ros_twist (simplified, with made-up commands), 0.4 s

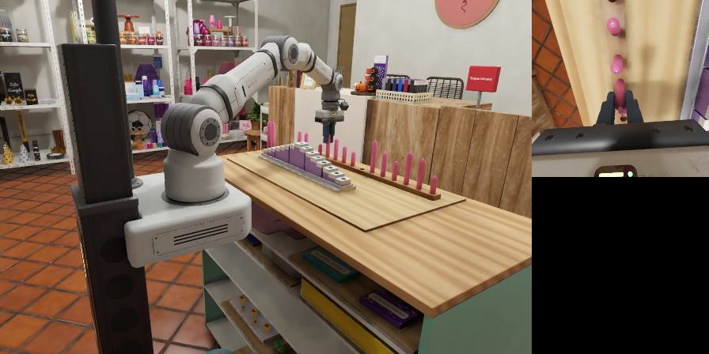R 727 279 95, 0 0 -100, -100 1 0, 15. Base. Camera -245 -820 409, 50 81 -31, 85 -52 1

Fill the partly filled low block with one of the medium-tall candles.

twist: {linear: {x: -0.005, y: 0.003, z: 0.070}, angular: {x: 0.00, y: 0.00, z: -0.01}}
gripper: {position: 0.009}
cmd_vel: {linear: {x: 0.000, y: 0.000}, angular: {z: 0.000}}
